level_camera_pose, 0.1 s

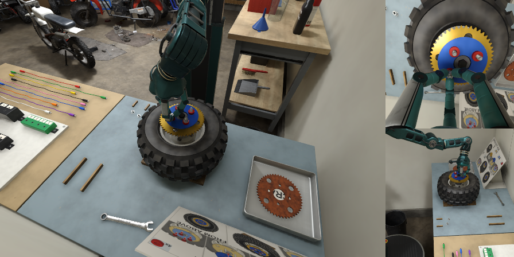R -63 397 388, 0 100 0, 76 0 -65, 9, tips 0 -12 152, 11 7 152, -11 6 151. Base. Camera 615, 1 77 64, 100 -1 0
R484599347500600500576500435009t500500500i500500500m500500500 B500500500

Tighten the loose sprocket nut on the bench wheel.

R484599347500600500589500454010i500499499m499500500
